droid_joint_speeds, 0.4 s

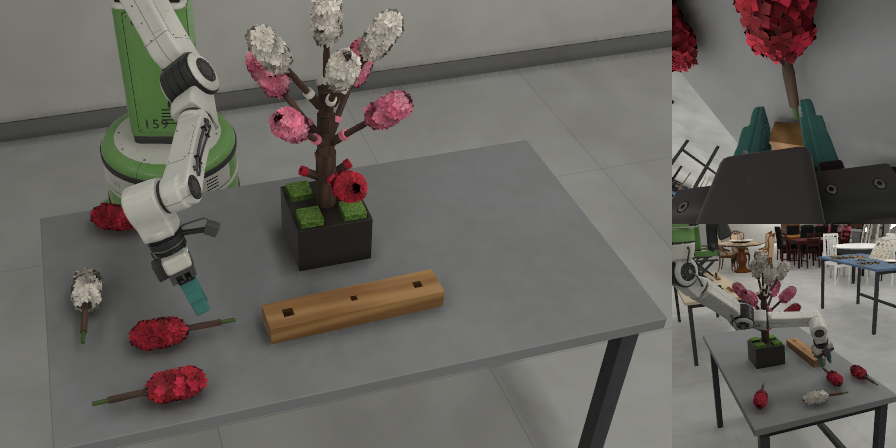R joints -47 47 60 61 -16 -76 68, 927 229 782, 24 38 -90, -91 -24 -34, 32. Torso joints 478. Base. Camera 2178 473 2005, -77 1 -63, 0 100 1

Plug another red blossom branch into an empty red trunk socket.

[0.16, 0.00, -0.08, -0.43, 0.02, 0.33, 0.05, 0.66, 0.000, 0.000, 0.000, 0.000]
